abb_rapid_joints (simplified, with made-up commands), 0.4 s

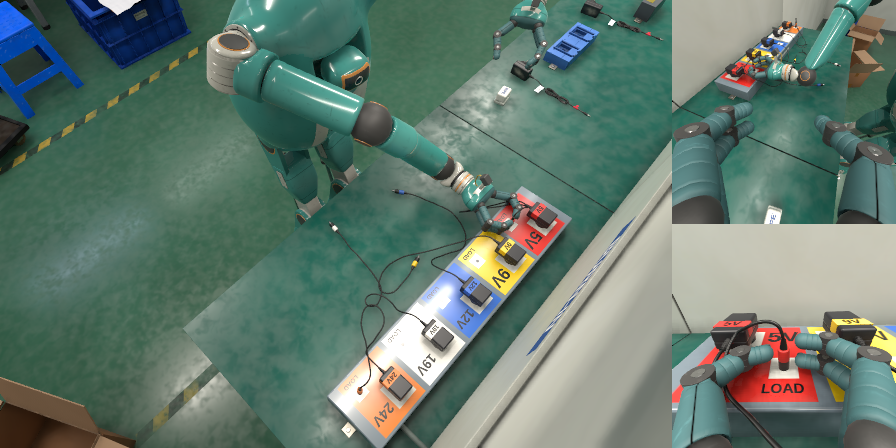R joints 95 -3 -133 55 -164 71 51, 657 63 871, 100 0 -9, 0 -100 3, 20, tips 0 -19 130, 12 18 131, -12 18 131. L joints -1 84 12 100 -39 67 -162, 401 360 1045, 30 -81 -50, -94 -35 0, 68, tips 0 43 145, 12 -42 146, -12 -42 146. Torso joints 480. Base. Camera 745 -630 1841, -37 34 -86, 72 69 -3
T_ROB_R: MoveAbsJ [95.0,-2.9,-132.6,55.1,-163.8,70.7,50.8], v10, fine, tool0;
T_ROB_R: g_MoveTo 20.4;
T_ROB_R: Set_thumb [0.0,-19.2,129.7];
T_ROB_R: Set_index [11.5,18.4,130.5];
T_ROB_R: Set_middle [-11.5,18.3,130.8];
T_ROB_L: MoveAbsJ [-0.6,84.4,12.3,99.8,-39.5,67.3,-161.6], v10, fine, tool0;
T_ROB_L: g_MoveTo 67.5;
T_ROB_L: Set_thumb [0.0,42.8,144.8];
T_ROB_L: Set_index [11.5,-41.9,146.3];
T_ROB_L: Set_middle [-11.5,-41.7,146.1];
Set_torso [479.5];
Set_base [0.0,0.0,0.0];

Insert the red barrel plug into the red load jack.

T_ROB_R: MoveAbsJ [95.6,-2.6,-132.5,57.3,-163.8,72.2,51.2], v30, fine, tool0;
T_ROB_R: g_MoveTo 25.0;
T_ROB_R: Set_thumb [0.0,-24.3,129.7];
T_ROB_R: Set_index [11.5,20.5,130.6];
T_ROB_R: Set_middle [-11.5,20.5,130.7];
T_ROB_L: g_MoveTo 68.1;
T_ROB_L: Set_thumb [0.0,42.4,144.8];
T_ROB_L: Set_index [11.5,-41.6,146.3];
T_ROB_L: Set_middle [-11.5,-42.0,146.2];
